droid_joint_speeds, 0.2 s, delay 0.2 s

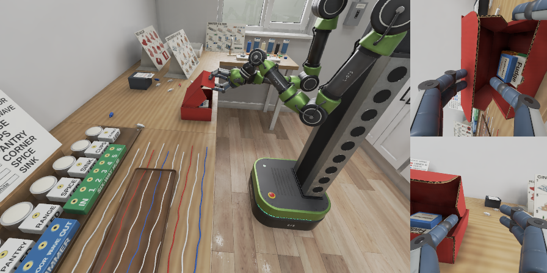R joints 3 -12 109 75 -48 4, 601 -151 115, 100 7 5, 6 -97 22, 75, tips 0 -47 145, 12 45 146, -12 46 147. L joints -35 7 117 -19 -95 29, 597 4 156, 96 2 -27, -27 -1 -96, 40, tips 0 29 145, 12 -28 147, -12 -28 147. Torso joints 550. Base. Camera 581 891 506, 4 -79 -62, -100 -8 4

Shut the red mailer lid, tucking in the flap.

[0.28, 0.46, -0.38, -0.53, -0.43, -1.30, 0.40, 0.000, 0.000, 0.000, 0.000, 0.000, 0.000, 0.000, 0.000, 0.000, 0.00, 0.00, 0.00, 0.00, 0.00, 0.00, 0.69, 0.000, 0.000, 0.000, 0.000, 0.000, 0.000, 0.000, 0.000, 0.000, 0.000, 0.000, 0.000, 0.00]
